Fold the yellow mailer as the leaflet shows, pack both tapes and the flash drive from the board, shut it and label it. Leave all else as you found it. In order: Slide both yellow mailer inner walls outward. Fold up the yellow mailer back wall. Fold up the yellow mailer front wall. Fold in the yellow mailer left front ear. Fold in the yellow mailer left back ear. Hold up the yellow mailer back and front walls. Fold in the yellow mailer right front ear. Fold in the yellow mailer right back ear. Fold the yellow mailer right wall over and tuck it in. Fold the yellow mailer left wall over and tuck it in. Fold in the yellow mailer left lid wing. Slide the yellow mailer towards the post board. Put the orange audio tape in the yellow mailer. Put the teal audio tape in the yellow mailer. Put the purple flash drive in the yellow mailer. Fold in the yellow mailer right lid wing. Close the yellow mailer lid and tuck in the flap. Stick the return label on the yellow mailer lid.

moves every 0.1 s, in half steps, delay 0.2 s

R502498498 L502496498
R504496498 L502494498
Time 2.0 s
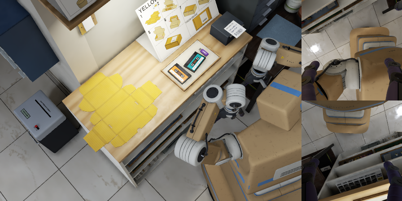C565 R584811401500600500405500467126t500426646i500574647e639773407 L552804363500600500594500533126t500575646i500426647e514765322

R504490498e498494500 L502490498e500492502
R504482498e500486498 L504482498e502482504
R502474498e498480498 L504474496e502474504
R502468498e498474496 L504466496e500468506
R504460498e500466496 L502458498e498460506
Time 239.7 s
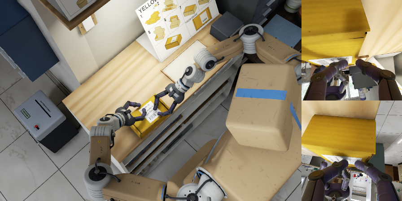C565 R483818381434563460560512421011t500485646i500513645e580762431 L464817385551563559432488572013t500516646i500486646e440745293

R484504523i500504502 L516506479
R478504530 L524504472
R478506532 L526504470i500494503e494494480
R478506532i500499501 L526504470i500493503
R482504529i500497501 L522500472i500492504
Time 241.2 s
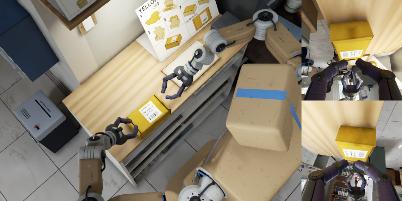C565 R496804397435568465559515420013t500485646i500515647e594750440 L453804358545568558431485571014t500516646i500485647e438733266

R543478515 L467476462
R519490507 L487490485498500502500
L500498500
hold
R504496500t500494500i500506500 L504496500t500506500i500494500
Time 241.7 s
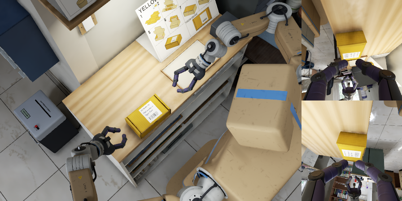C565 R505799400436569466559515421013t500485646i500515647e601747443 L445799350544569557431484571014t500516646i500485647e439731260

R508486501t500492500i500508500 L500484494t500508500i500492500
R513474507t500495500i500506500 L493472490t500505500i500495500
R517462511t500489500i500512500 L489462489t500511500i500488500
R519454515t500495500i500506500 L487454487t500505500i500494500
R517458513t500487500i500513500 L487458487t500513500i500487500
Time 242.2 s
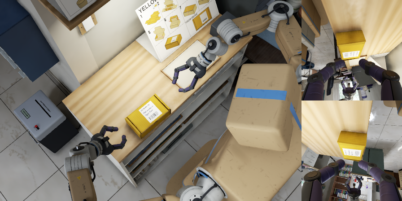C565 R507795402436569466559515421029t500477646i500522647e603744443 L444795349543569557431484571029t500523646i500478647e440729258

R515466509 L491466491
R508478505 L496478494
hold
hold
hold
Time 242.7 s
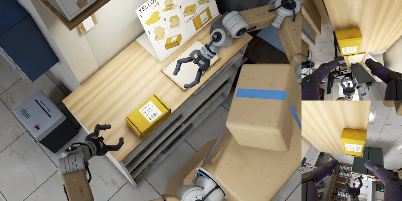C565 R509788404436569466559515421054t500464646i500535647e606740444 L441788346543569557431484571054t500536646i500465647e441727257

hold
hold
R504498498 L504498500
hold
hold
L504496500
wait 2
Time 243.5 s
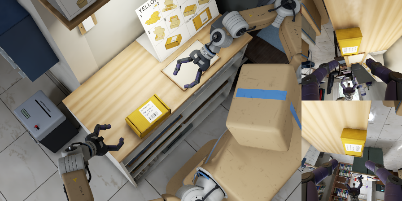C565 R509788404436569466559515421054t500464646i500535647e606740444 L441788346544569557431484571054t500536646i500465647e441727257

hold
hold
hold
hold
hold
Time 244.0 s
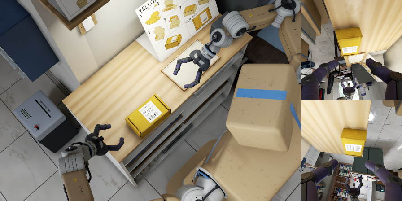C565 R509788404436569466559515421054t500464646i500535647e606740444 L441788347544569557431484571054t500536646i500465647e441727257

done
